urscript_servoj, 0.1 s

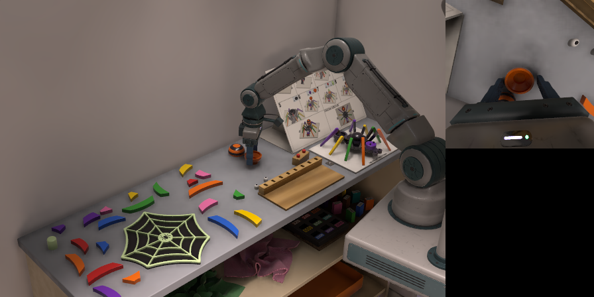R joints 16 53 18 81 -19 49 -17, 665 -52 27, 0 0 -100, -42 91 0, 73. Torso joints 542. Base. Camera -399 1453 1108, 54 -68 -50, -78 -62 0
servoj([0.2836, 0.9297, 0.3206, 1.4050, -0.3397, 0.8571, -0.2984])
rq_move(86)
set_torso([0.542])
set_base([0.000, 0.000, 0.0000])

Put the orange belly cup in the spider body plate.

servoj([0.2836, 0.9295, 0.3208, 1.4042, -0.3394, 0.8582, -0.2986])
rq_move(206)
